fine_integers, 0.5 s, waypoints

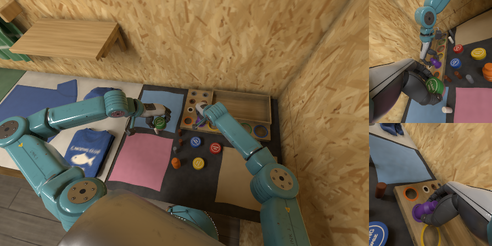R 563 184 64, -1 1 -100, 68 73 0, 28, tips 15 24 124, 21 68 125, 4 66 125. L 411 302 167, 0 0 -100, -86 52 0, 44, tips 16 -16 125, 21 -75 125, 4 -76 125. Base. Camera 189 11 781, 38 28 -88, 50 -86 -6
56292,18364,6432,-11493,-29123,-20,2811,1462,2352,12410,2065,6762,12530,413,6564,12527,41088,30242,16748,-15432,27318,46,4434,1628,-1598,12452,2120,-7491,12517,433,-7573,12542,0,0,0

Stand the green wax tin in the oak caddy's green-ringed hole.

56270,18406,6112,-11493,-29124,-31,3357,1476,2050,12431,2087,7068,12551,399,6895,12538,41078,30253,16771,-15432,27315,43,2936,1750,-3292,12152,2110,-6433,12318,393,-6915,12342,-20,17,0
